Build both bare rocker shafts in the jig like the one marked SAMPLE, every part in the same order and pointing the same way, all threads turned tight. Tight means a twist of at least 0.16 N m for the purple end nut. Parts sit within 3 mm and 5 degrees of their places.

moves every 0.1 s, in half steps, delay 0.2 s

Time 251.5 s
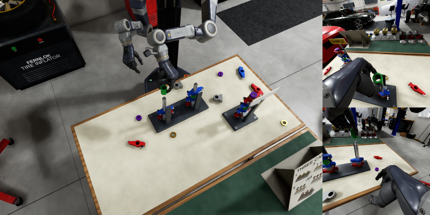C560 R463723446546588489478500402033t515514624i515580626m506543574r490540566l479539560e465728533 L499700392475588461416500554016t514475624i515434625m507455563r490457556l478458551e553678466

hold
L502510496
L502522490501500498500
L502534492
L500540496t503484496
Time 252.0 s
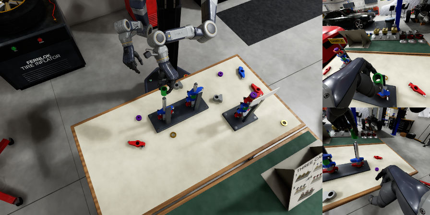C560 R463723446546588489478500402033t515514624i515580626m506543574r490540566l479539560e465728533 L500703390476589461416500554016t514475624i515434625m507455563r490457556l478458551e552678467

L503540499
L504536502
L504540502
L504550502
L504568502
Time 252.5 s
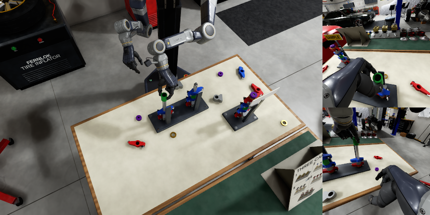C560 R463723446546588489478500402033t515514624i515580626m506543574r490540566l479539560e465728533 L500714389476589461416500554016t515475624i515434625m507455563r490457556l478458551e552683468

L501582503e498526513
L501582503e495522511
L501570503
L503552504
L503532504
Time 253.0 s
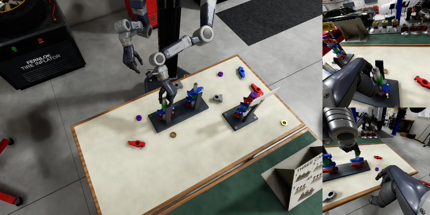C560 R463723446546588490478500402033t515514624i515580626m506543574r490540566l479539560e465728533 L500735389476589461416501554016t516475624i515434625m507455563r490457556l478458551e551690472

L501514503
hold
hold
hold
L504498502502500501500t501488497i502511497
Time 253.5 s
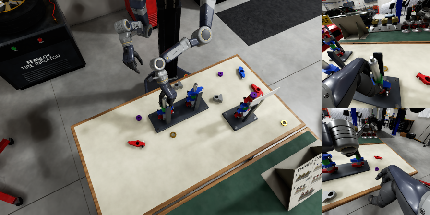C560 R463723446546588489478500402033t515514624i515580626m506543574r490540566l479539560e465728533 L500739389476589461416501554016t516475624i515434625m507455563r490457556l478458551e550691473

L504496502t500496499i500504499
L502488501t500501500i500499500
L501476503t500502500i500498500
L503468504t500503500i500497500
L506466507500502500500t500504500i500496500
L512472512500506500500t500508500i500490500m500501505r500502504l500501504
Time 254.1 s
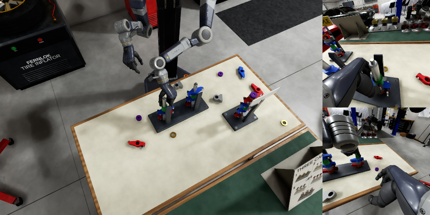C560 R463723446546588490478500402033t515514624i515580626m506543574r490540566l479539560e465728533 L500736389475589462416500554019t515477624i515432625m507455563r490457556l478458551e551690472

L517480519500508500500i500491500m500501506r500501504l500501503
L525484527500512500500m500500506r500502507l501502506
L531480537503516499500m500500506l501500503
L544476552503524499500m500500505r500501505l500500503e582526514
L555474561503530499500r500500502l500500502e596530526
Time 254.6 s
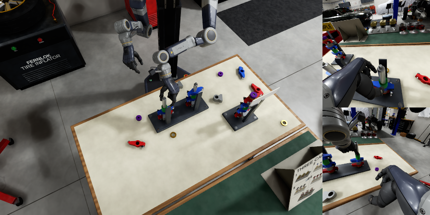C560 R463723446546588490478500402033t515514624i515580626m506543574r490540566l479539560e465728533 L504730394473589464420500560032t515485624i515421625m507456569r490459562l478460556e562694473

R513502502 L563472572504534497500r500500502e601532539
R528506502500498500500 L569470579502538496500e600532550
R547510503501496503500 L574474582502540496500l501500501e601532563
R569514499501496503500 L576478582503540499500e596530574
R592522497501494503500 L577480581502540501500l500501501e590528587
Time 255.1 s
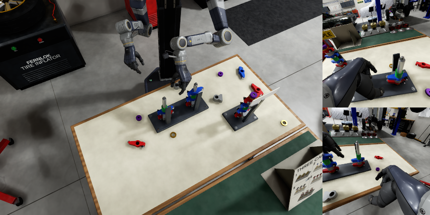C560 R467724446546588490479500402033t515514624i515580626m506543574r490540566l479539560e464728536 L520722412466591475442500582032t515486624i515421625m507456574r490460566l478460559e589703485

R608528496500492504500 L578486579502538501500e581526600
R617528496498492504500 L579494575499536502500e570522613
R622528496498492504500 L578500570498536504500e560518621
R622528494501492503500 L580506564500534504500l501500500e548510622
R622528494501492503500 L583510559500530504500e538500620
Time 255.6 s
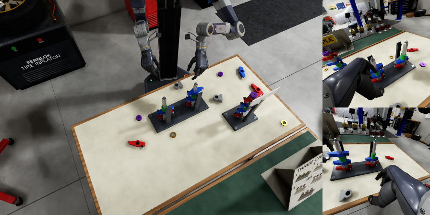C560 R495731445544590494486500401033t515514624i515580626m506543574r490540566l479539560e459727538 L541719434459590489474500597032t515486624i515421625m507456574r490460566l478461560e610710514

R621528491498492504500 L583516553500528504500
R621526491498492504500 L584518547500528504500
R621526491501492503500 L588522544501528503500
R621528488501492503500 L589526542501526503500
R620528486501492503500 L589528542501526503500
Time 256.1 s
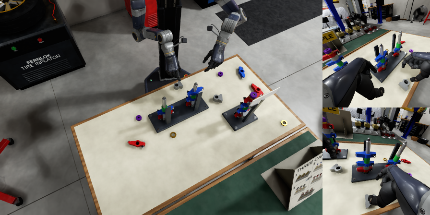C560 R529739443540591497494500400033t515514624i515580626m506543574r490540566l479539560e460729517 L563723449453588500502500600032t515486624i515421625m507456574r490460566l479461560e617708544

R620526486501490503500 L589530540501528503500
R616528484499490502500 L591534537501528503500
R612528478500488500500 L591538537502530501500
R598528467502486496500 L592542535500532500500e519478498
R580528458501482494500 L591548532498532499500e524476487
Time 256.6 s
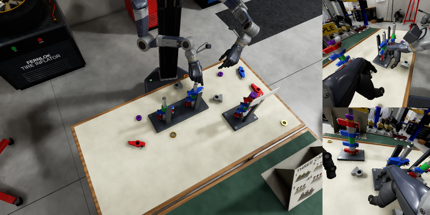C560 R562748439537593501503500400033t515514624i515580626m506543574r490540566l479539560e475722494 L588732460452587513526500597032t515486624i515421625m507456574r490460566l479461560e618704554

R553530448501478489500 L589552531499534497500
R533530440502478487500 L586554529499534497500
R517528446502482487500 L583556526499534497500
R507526457502486490500 L579558524499532497500
R501522474502492492500 L568552521499528497500
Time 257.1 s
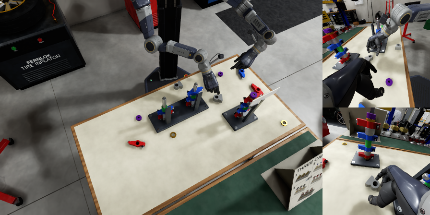C560 R580755428541591508519500402033t515514624i515580626m506543574r490540566l479539560e482716485 L611744469458587525552500586032t515486624i515421625m507456574r490460566l479461560e623700549

R499518488500496496500 L556546518499522497500e516480448
R497510496 L541538515499516497500e512482455
L528532511499512497500
L514524507499508497500
L507518503499504497500
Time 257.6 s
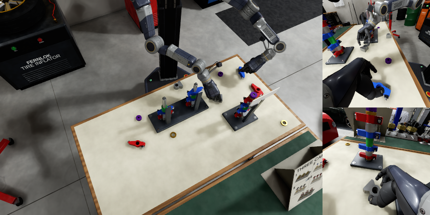C560 R582761421545589512527500404033t515514624i515580626m506543574r490540566l479539560e484713482 L629759474466588534571500571032t515486624i515421625m507456574r490460566l479461560e628695534

hold
L499502502
hold
hold
hold
hold
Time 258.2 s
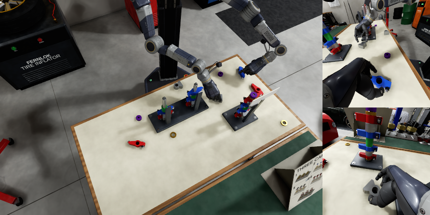C560 R582761421545588512527500404033t515514624i515580626m506543574r490540566l479539560e483713482 L632762475468588534573500569032t515486624i515421625m507456574r490460566l479461560e628695532

L495498502
hold
R498496504
hold
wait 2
R495514502501498498500t500505501i500495500
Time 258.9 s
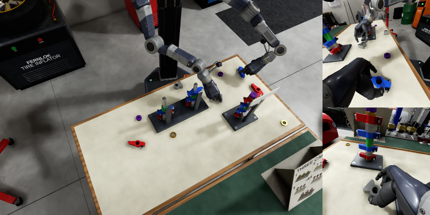C560 R582761422545588512527500404033t515514624i515580626m506543574r490540566l479539560e483713482 L631763475468588534573500569032t515486624i515421625m507456574r490460566l479461560e628695532

R494528504
R494530504t500505500i500494500
R496522503t500505500i500494500
R499512502t500505500i500494500
Rt500504500i500494500
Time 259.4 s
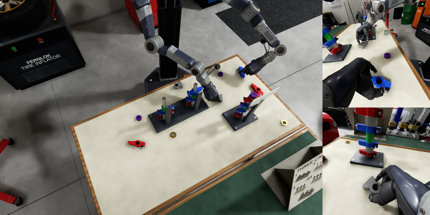C560 R581767422545588513528500404024t515520625i515573626m506543574r490540566l479539560e483714483 L631762475468588534573500569032t515486624i515421625m507456574r490460566l479461560e628695532

Rt500501499i500498499
Rt501509498i501490498m500500499r500500499l500500499
Rt502518495i503482495m500500497r500500497l501500497
Rt502524494i503477493
Rm500500497r500500497l501501497
Rt502523494m500500497r500500497l501500497
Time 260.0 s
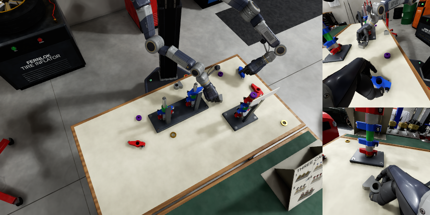C560 R581767422545588513528500404019t515523624i516569625m506543572r490540564l479539558e484714483 L631763475468588534573500569032t515486624i515421625m507456574r490460566l479461560e628695532

Rm500500497r500500497l500500498
R497496501m500500497r500500497l500500498
R497488501
R497478501m500500497r500501497l500501498
R499466502
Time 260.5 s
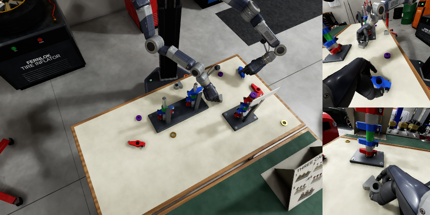C560 R581767422545588513528500404018t515523624i514569625m507543567r491540559l479539554e484714483 L631763475468588534573500569032t515486624i515421625m507456574r490460566l479461560e628695532

R498456504500502500500
R497454505500508500500m500501498r499501499l500501499
R498456508500514500500
R500454513500518500500
R499446515499522502500m500501499r500501499l500501499e509496500
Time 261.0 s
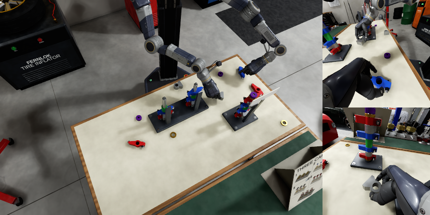C560 R581757422546588511523500403019t515523624i514569625m507544564r490541557l479541552e483714483 L631762475468588534573500569032t515486624i515421625m507456574r490460566l479461560e628695532

R496432514499532502500
R487418509500538500500
R469414501501540498500
R452412488500540496500
R439412480500538496500
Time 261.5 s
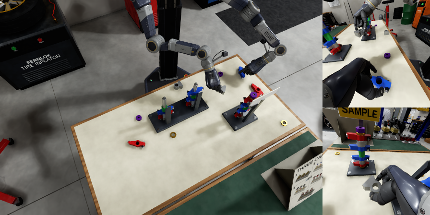C560 R579740424547588498496500400019t515523624i514569625m507545563r490542556l478542551e486713484 L631763475468588534573500569032t515486624i515421625m507456574r490460566l479461560e628695532

R426414474500538496500
R418418472498538495500
R414422472498538495500
R413432474497538496500
R418442477497538496500e496488480
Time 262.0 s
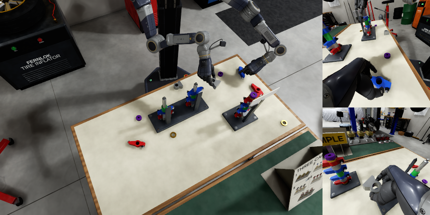C560 R561717417547586480460500408019t515523624i514569625m507545563r490542556l478542551e486712482 L631763475468588534573500569032t515486624i515421625m507456574r490460566l479461560e628695532

R430458480499532497500
R443474484498524499500
R460492490498516499500
R479504497500510500500
R491506500
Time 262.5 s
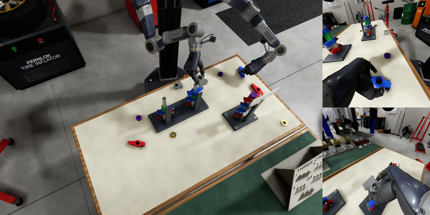C560 R544706411542584466436500423019t515523624i514569625m507545563r490542556l478542551e484711479 L631763475468588534573500569032t515486624i515421625m507456574r490460566l479461560e628695532

hold
hold
hold
R497508501
R496520503499500502500
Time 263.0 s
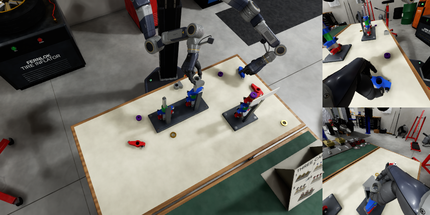C560 R541707410540584464433500426019t515523624i514569625m507545563r490542556l478542551e484711480 L631763475468588534573500569032t515486624i515421625m507456574r490460566l479461560e628695532

R498526504
R499528502
R499530502
R496534503
R496542503500502500500
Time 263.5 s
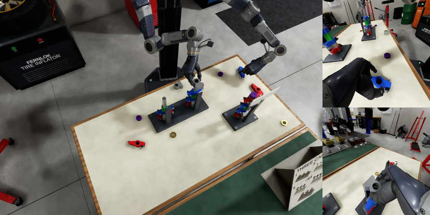C560 R541713410539585464433500426019t515523624i514569625m507545563r490542556l478542551e482714483 L631762475468588534573500569032t515486624i515421625m507456574r490460566l479461560e628695532

R496550503
R499540502500502500500
R497528501
R498512504
hold
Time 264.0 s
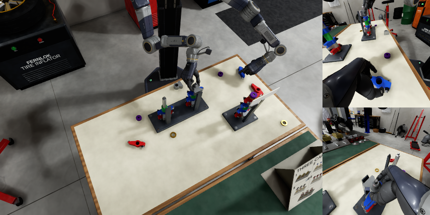C560 R541724410539585464432500427019t515523624i514569625m507545563r490542556l478542551e480717486 L631762475468588534573500569032t515486624i515421625m507456574r490460566l479461560e628695532

hold
R497498501501502498500t501512497i502488497 L495512502500504500500t500495500i500505500
R497496501t499500500i500499500 L495524502
R497488501t500499500i500501500 L496528503t500495500i500505500
R496478503t500498500i500503500 L499522502501502498500t499496500i500505500
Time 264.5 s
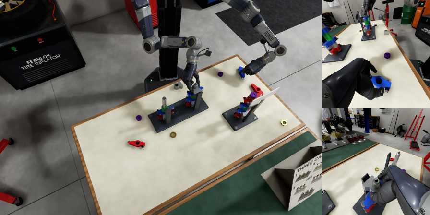C560 R541726410539585464431500427020t515522624i515569625m507545563r490542556l478542551e480717487 L631765475468588535574500567029t515483624i515424625m507456574r490460566l479461560e627696530

R496468505t501497500i500503500 L497512501i500505500
R493466510498498499500t500493500i500508500m500499503r500499502l500499501 L496502503498500499500t500496500i500505500
R483478521499496497500t500494500i500508500m500499506r500498506l501497503 Lt500496500i500505500
R474494536499494497500m500500506r500500505l500499504 Lt501500500i500501500
R460506556497490496500t501499500i501502500m500500506r500500503l500499503 L497498501t500494499i501507498r500500499l500500499
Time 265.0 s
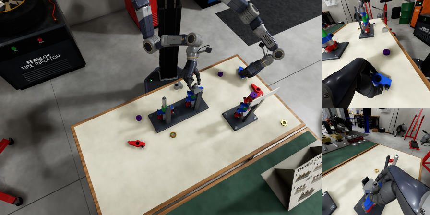C560 R540719412540584463432500427029t514516624i514576625m507544564r490541557l478541551e480717486 L631769475469588535574500567021t515479624i515430626m507456574r490460566l479461560e626696529

R448512573495486496500m500500505r500500502l500501504 Lt501487497i502513496m500500497r500500497l500500497
R439520586494484495500m500499504r500500502l501499504 Lt501483496i502517495l501500497
R433524594494484493500r500500502l501499504 L497496501t501483496m500500497r500500497
R432526596495482491500r500500502 L497486501t501483496m500500497r500500497l501499497
R432528592494482493500m500500501r500500502 L497476501i503516496m500500497
